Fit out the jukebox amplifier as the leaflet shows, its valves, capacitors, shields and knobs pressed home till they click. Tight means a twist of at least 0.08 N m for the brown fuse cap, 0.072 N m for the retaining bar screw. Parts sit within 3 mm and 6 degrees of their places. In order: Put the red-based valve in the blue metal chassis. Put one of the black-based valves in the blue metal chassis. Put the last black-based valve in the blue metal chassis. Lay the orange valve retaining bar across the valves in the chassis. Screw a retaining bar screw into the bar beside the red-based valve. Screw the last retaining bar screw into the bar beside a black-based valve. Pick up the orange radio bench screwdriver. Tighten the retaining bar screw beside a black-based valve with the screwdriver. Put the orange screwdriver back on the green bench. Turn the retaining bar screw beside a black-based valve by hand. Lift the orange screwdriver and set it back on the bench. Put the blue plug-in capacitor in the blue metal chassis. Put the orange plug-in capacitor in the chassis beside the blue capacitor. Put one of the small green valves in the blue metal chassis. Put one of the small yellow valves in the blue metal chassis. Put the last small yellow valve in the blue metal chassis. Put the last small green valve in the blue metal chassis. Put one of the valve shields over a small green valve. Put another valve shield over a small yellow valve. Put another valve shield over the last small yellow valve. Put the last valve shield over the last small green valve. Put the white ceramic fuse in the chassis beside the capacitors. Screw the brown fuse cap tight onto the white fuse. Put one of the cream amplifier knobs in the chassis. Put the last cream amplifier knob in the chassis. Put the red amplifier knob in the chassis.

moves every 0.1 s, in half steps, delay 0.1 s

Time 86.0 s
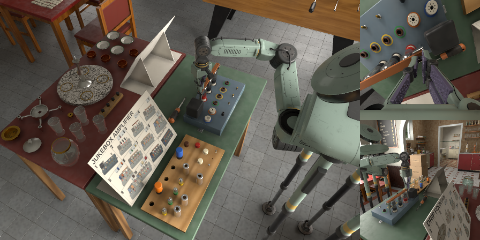C552 R521756500500600500407500463008e610709498

R506500500500620500500
R505500497500620500500e506504502
R505500497500618500500
R504500495500620500500
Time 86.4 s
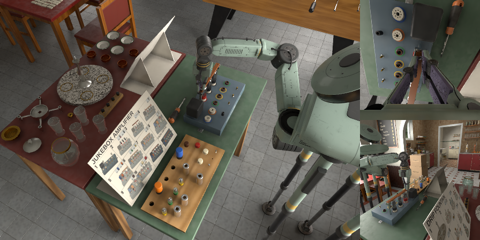C552 R522756500500600500414500551008e612709498

R504500495500610500500e504490495
R501500496500570500500
R501500498500524500500
hold
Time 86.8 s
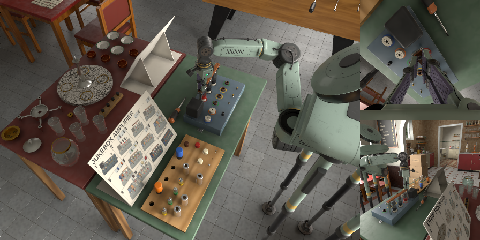C552 R523756500500600500461500592008e613707497

hold
R498500501500450500508
R497500503500400500500
R495502505498380499500
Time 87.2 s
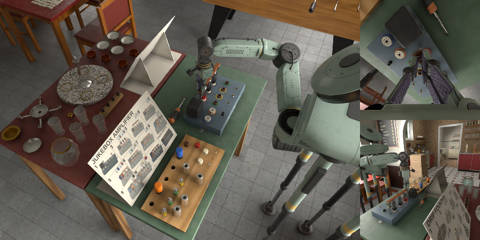C552 R523756500500600500440500580011e611711499

R495502505500380500500e485538515
R493502502500380500500
R494502500500382500500e490512506
R494502500500382500500e494498500
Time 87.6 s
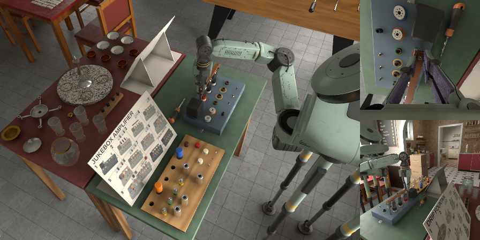C552 R521756500500600499400500503016e609718502

R494502498502380501500e493506502
R495502496500380500500e498500499
R495502496500380500500e494502500
R495502496500382500500e496504501
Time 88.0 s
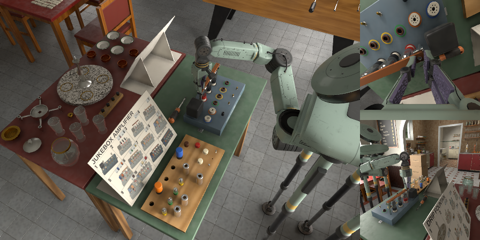C552 R520756500500600500436500423016e607718502

R497502495500382500500e498498499
R500502494500380500500e499502502
R500502494500380500500e502496499
R502502494500380500500e502504501
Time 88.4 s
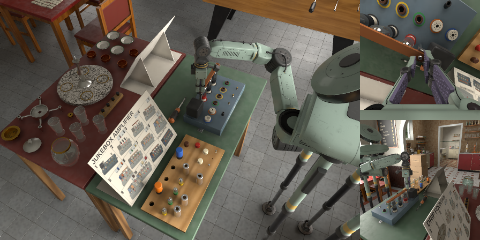C552 R520756499500600500519500402016e607718502

R504502495500380500500e506496500
R504502495500380500500e504500501
R505502497500382500500e506500500
R505502497500382500500e506500500
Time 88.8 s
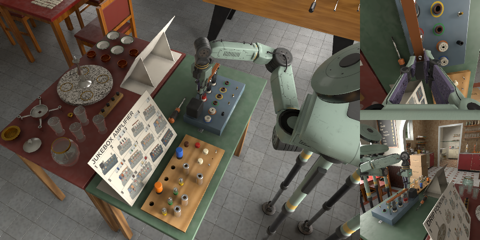C552 R521756497500600500589500455016e608718502

R506502500500382500500e506504502
R506502502500380500500e508500500
R505502504500380500500e506508502
R505502505500382500500e506498500
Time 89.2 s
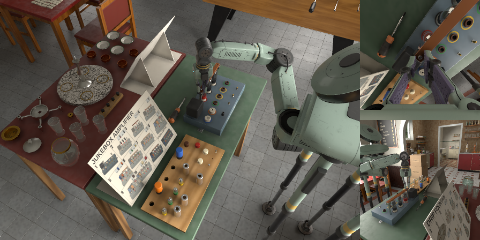C552 R522756497500600500591500542016e609718502

R505502505500398500491e504498499
R502502501500480500500
R497502497500570500500e502476492
R493500496500612500500e504460487
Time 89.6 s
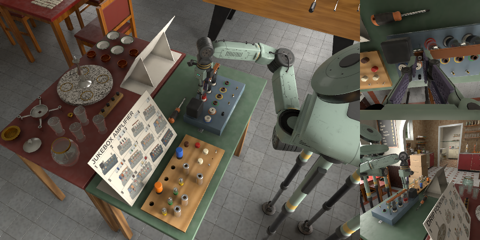C552 R523756498500600500569500573009e610716501

R493500496500618500500e502460484
R492500498500618500500e500466485
R494500500500618500497e497490497
R493500502500618500500
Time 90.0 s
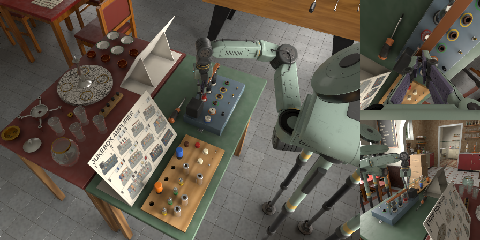C552 R521756497500600500600500493008e610710499

R493500502500622500500e494502500
R495500505500620500500
R495500505500620500500e498504501
R496500505500618500500
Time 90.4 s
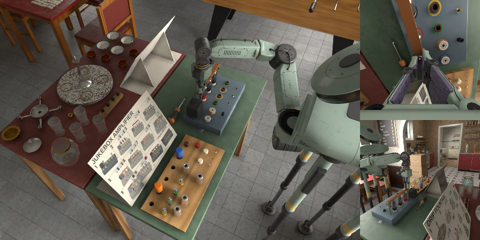C552 R520756498500600500556500417007e609709498

R498500506500618500500e499504502
R500500506500618500500
R500500506500620500500e503506503
R503500505502618501500
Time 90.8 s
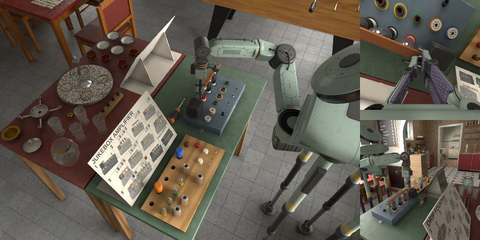C552 R520756499500600500470500405007e609709499

R503500505500618500500e504504501
R505500504500620500500
R506502502500620500500e506504502
R506502500500620500500
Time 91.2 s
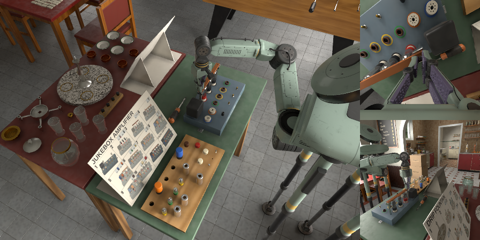C552 R521756500500600500407500464007e610709498

R506502500500618500500e506504502
R505502497500618500500
R505502497500618500500e506506502
R504502495500622500500
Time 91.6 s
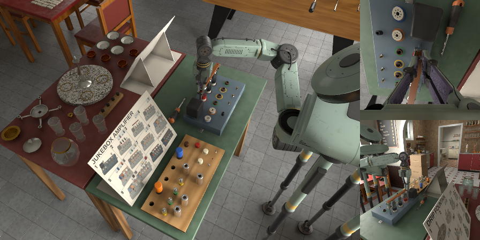C552 R522756500500600500414500551007e612709498

R504502495500608500500
R501502496500568500500
R501502498500526500500
hold
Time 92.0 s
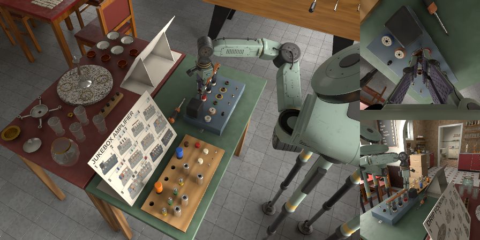C552 R523756500500600500461500592007e613706497

hold
R498502501500452500508e496514507
R497502503500406500500
R495502505500390500500e489538518
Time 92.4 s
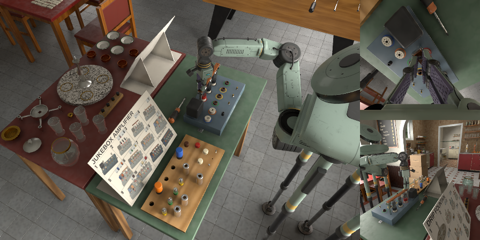C552 R523756500500600500441500581012e612709498

R495502505500390500500
R495502503500390500500e486532513
R495502503500392500500
R494502500500392500500e485528510
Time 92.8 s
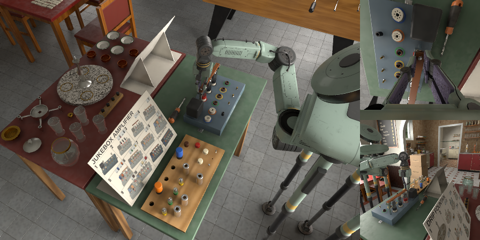C552 R522756500500600500401500511016e609717501

R494502498501390498500e491502502
R494502498500390500500e494496498
R494502498500388500500e493508502
R495502496500390500500e496498499
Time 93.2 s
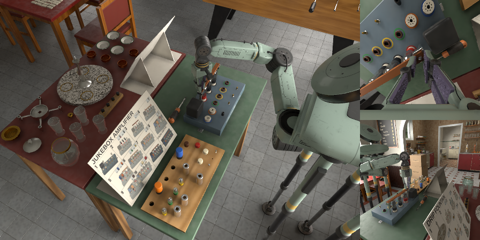C552 R521756500500600500424500435016e607718502

R495502495500390500500e498500501
R498502493500390500500e500500500
R498502493500390500500e500498500
R501502496500390500500e499508502
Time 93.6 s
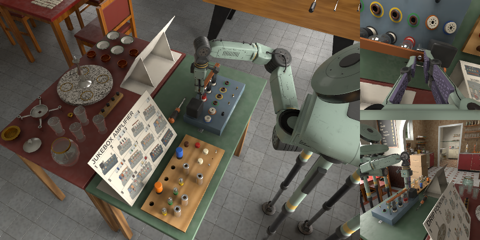C552 R520756499500600500497500400016e607718502

R501502496500392500500e504498499
R502502494500392500500e504498499
R504502495500390500500e504496499
R505502497500388500500e506498500
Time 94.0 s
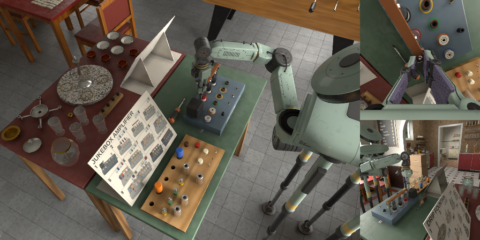C552 R520756498500600500571500430016e608718502

R506502500500390500500e503510503
R506502500500392500500e506502500
R504502499500390500500e506500500
R506502502500390500500e506496500
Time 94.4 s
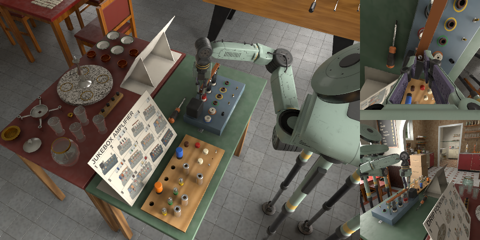C552 R522756497500600500600500506016e609718502

R503502503500408500491e507494498
R501502502500482500500
R496502499500564500500e505474491
R494502498500604500500
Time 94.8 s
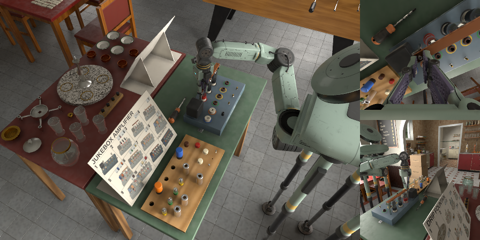C552 R522756498500600500591500541009e610715501

R494502500500610500500e502464486
R494502500500610500497
R493502502500610500500e497490497
R495502503500610500500
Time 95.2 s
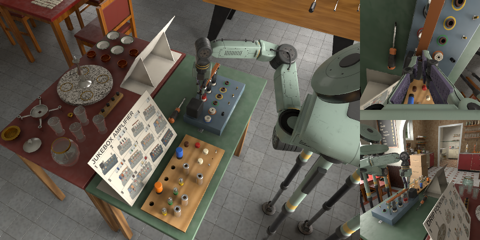C552 R521756497500600500592500461008e610709499

R495500505500610500500e496502501
R496502505500610500500
R496502505500610500500e497508503
R498502506500610500500
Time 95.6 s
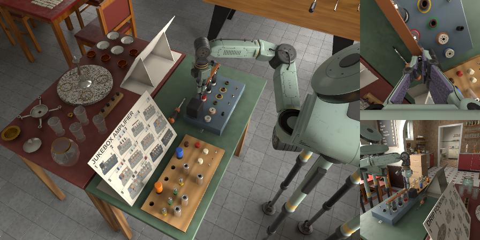C552 R520756498500600500533500406008e609709499

R500502506500610500500e502500501
R501502504500610500500e504500501
R503502505500610500500e503506503
R503502505500610500500e504504501
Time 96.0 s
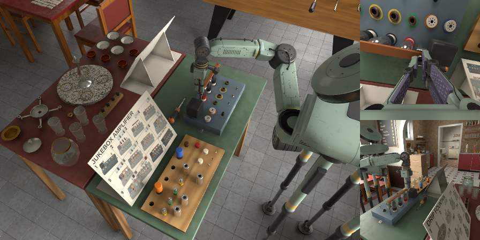C552 R520756500500600500452500412008e609709499

R503502503500608500500
R506502502500608500500e506502500
R506502502500612500500
R506502500500610500500e506502502
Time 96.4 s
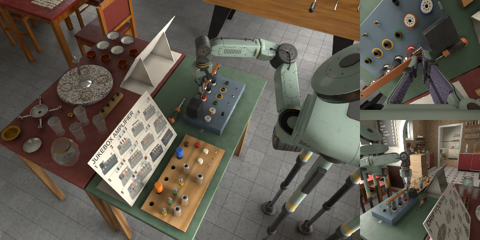C552 R521756500500600500403500476008e610709498

R504502499500608500500
R505502497500610500500e505506504
R505502497500608500500
R504502495500610500500
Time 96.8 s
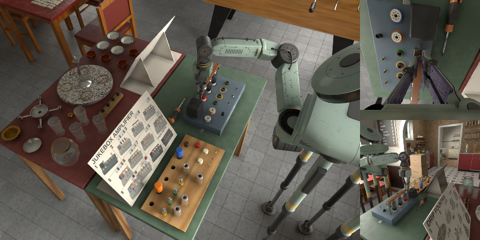C552 R522756500500600500416500555008e612709498

R504502495500602500500e505480491
R501502496500564500500
R501502498500524500500
hold
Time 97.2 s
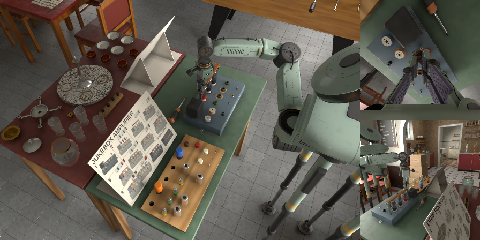C552 R523756500500600500461500592008e613706497

hold
R500500500498498499510
hold
R500500500500500500500
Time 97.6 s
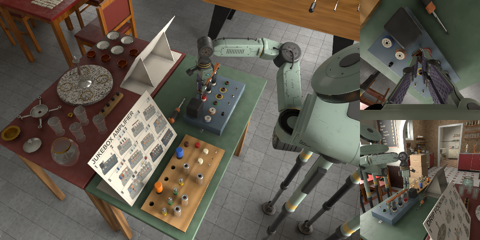C552 R523756499500600500462500592011e613706497

hold
hold
hold
hold
R500484494500482500500
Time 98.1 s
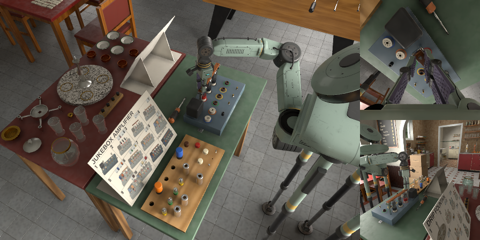C552 R523756499500600500462500592017e613706497

R501472484500462500500
R501476467500436500500
R503488453500412500500
R502500436500402500500e490526512
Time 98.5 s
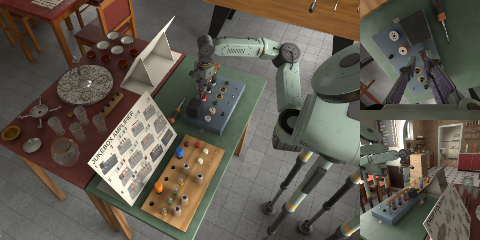C552 R523751493500600500425500566018e612709498

R503510424500402500500e487526511
R506518414501400498500e482532513
R506526414500402500503e475538514
R504536414498402499500e469542514
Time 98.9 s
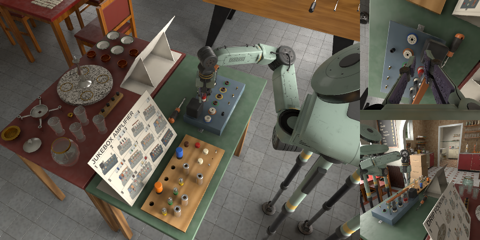C552 R524755475499600501400499497018e608715501

R505544410499398498500e468528510
R505546410499400498500e468510503
R504546412498402499500e462520504
R504546412498400499500e448538506
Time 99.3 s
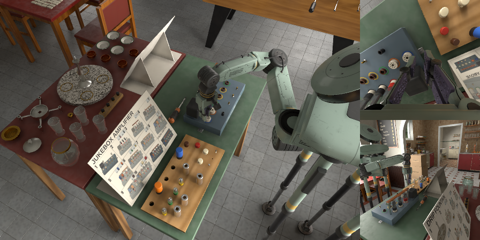C552 R525764455500600501430500428020e600720502

R504546414498402499500e439544503
R504546412500400500500e430546499
R505546410500400500500e426544496
R504544412498402499500e423540486
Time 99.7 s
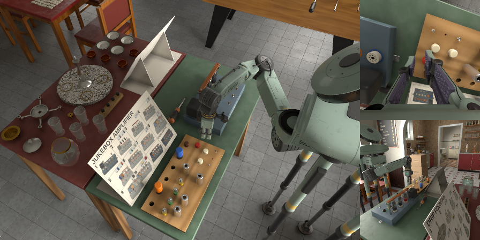C552 R526774436500600501498501400021e585730502

R506540414498402499500e422538482
R505534418498402499500e424534476
R503530424500400500500e429520473
R504524435500400500500e446494476
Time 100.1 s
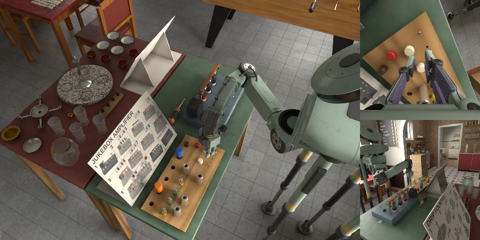C552 R527783418500600501567500426021e568736497

R504518451498406501500e460494478
R502512470498428499500
R501508482498450499500
R500502492500476500500
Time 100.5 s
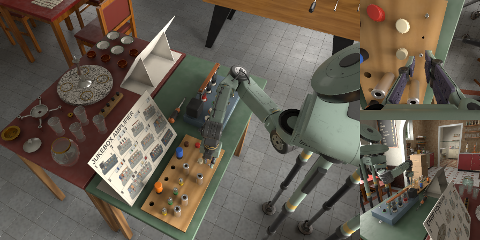C552 R527785410500600500596500473021e561737493

hold
R500500500
hold
R500502500
R500514500
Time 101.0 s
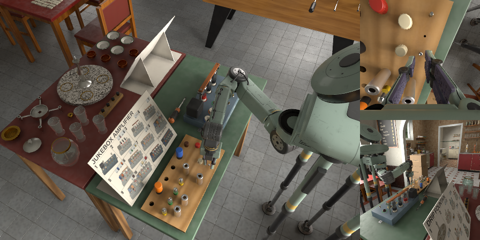C552 R527786410500600500597500476021e561737493

R500526500
R502526501
R502518501499500502500
R500508500
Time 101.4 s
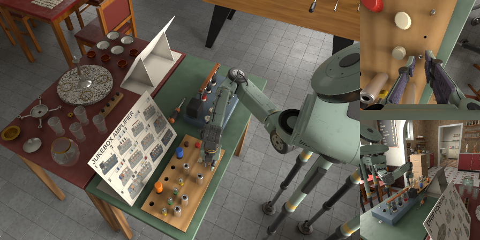C552 R528791410500600500597500476021e561740493

hold
R500500500
R500500500500500500479
hold
hold
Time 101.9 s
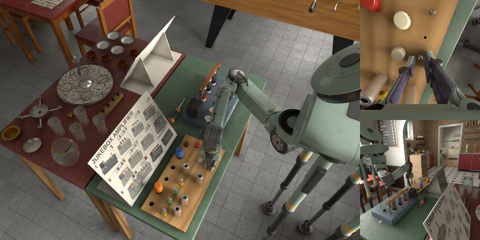C552 R527791410500600500597500476020e561740493

hold
hold
hold
hold
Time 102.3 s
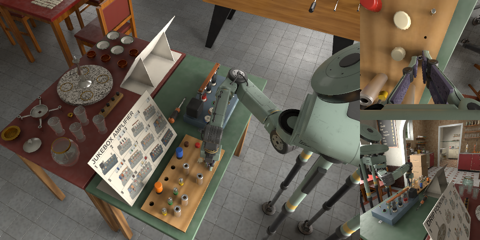C552 R527791410500600500597500476008e561740493

hold
hold
hold
R500492500
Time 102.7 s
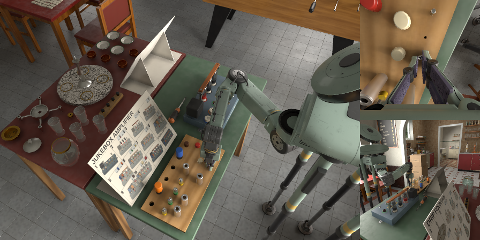C552 R527791410500600500597500476008e561740493

R500482500
R500468500
R501454504e504470499
R503442526500496500500e528464512
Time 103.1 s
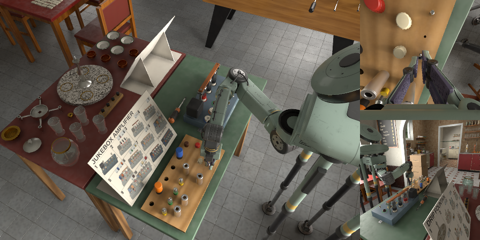C552 R527785410499600500597501476008e561736493

R508436552501492498500e561448526
R513434585501488498500e602440537
R515432615500482500500e632448540
R518434628500476500500e644452528
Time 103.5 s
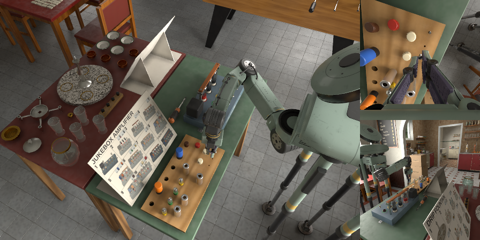C552 R530771424499600500599501483008e582725500

R518434634501470498500e637454514
R519432637502466499500e627458501
R518436634502464499500e606464493
R517444636502462499500e591472488
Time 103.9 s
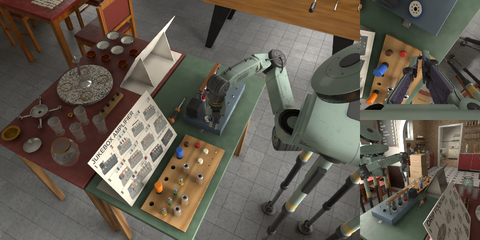C552 R534756454499600499600501506008e610717501

R517454636502462501500e575478486
R518470634502462501500e557492489
R518480640502460499500e548496491
R519494638502462499500e537488488
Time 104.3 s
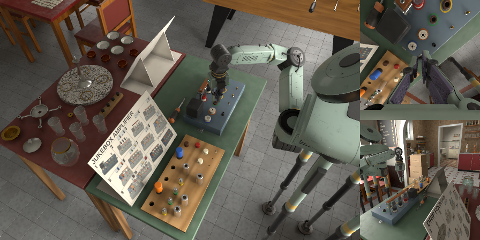C552 R538747483499600499594501534008e623715499

R518500640504462499500e525494493
R519502638504462501500e510514503
R518504634502464501500e499506502
R517506636502468501500e489494501
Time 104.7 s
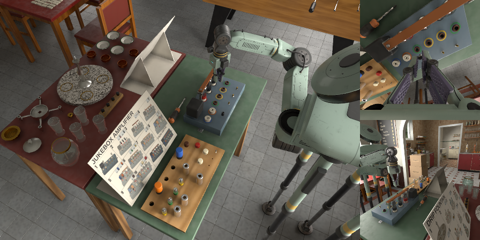C552 R542747513499600499580501560008e627715498

R515508631504474499500e480500505
R513520614504480499500e476514510
R510528590502486499500e478518510
R506524558502490501500
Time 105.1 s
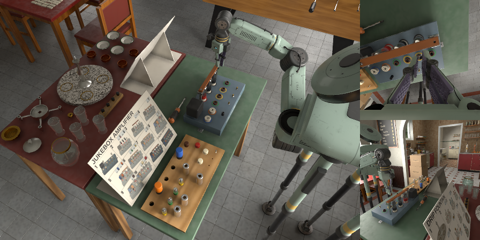C552 R546749539500600499568501573008e622717500

R502516528
R499510510
hold
R498502499
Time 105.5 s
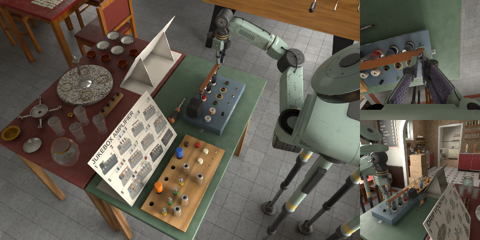C552 R547752545499600500566501575008e621718501

hold
hold
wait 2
R500502500
R500506500
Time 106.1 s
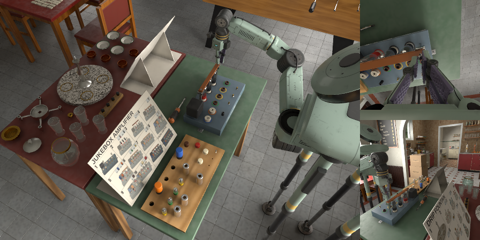C552 R547752544499600500566501575008e621718501

R500510500
R500512500
R500512500
R500510500
